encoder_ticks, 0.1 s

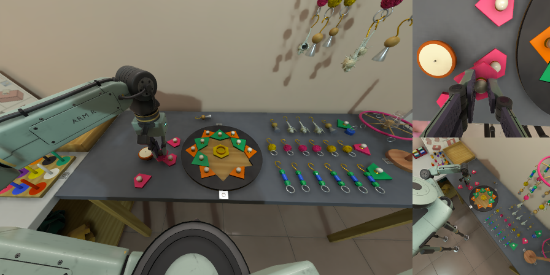R joints -78 111 71 123 -117 -94 -37, 586 69 78, 0 1 -100, -22 -98 -1, 16. Torso joints 609. Base. Head -13 45. Camera 235 -19 462, 69 -16 -70, -23 -97 0
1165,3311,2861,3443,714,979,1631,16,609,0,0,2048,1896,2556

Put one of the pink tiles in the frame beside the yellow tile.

1261,3303,2855,3448,712,980,1514,0,609,0,0,2048,1895,2556
